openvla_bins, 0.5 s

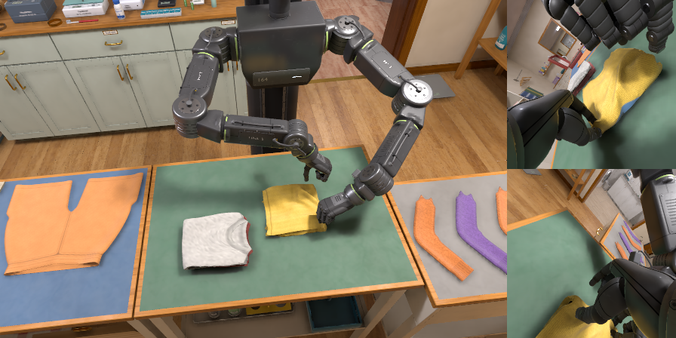R 195 30 1041, -9 73 68, 99 3 10, 27, tips 13 12 105, 13 67 105, 5 37 62, -8 34 55, -18 33 50. L 211 155 994, -13 77 62, 98 1 20, 0, tips 12 -30 105, 14 -48 106, 5 -37 57, -9 -35 49, -18 -34 45. Base. Camera 1695, -4 -64 -77

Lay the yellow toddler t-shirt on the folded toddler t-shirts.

127 130 126 126 128 128 89 128 128 128 128 128 128 128 128 128 128 128 128 128 128 128 128 126 126 118 133 118 90 128 135 128 128 121 127 128 128 130 128 128 131 128 129 131 128 128 128
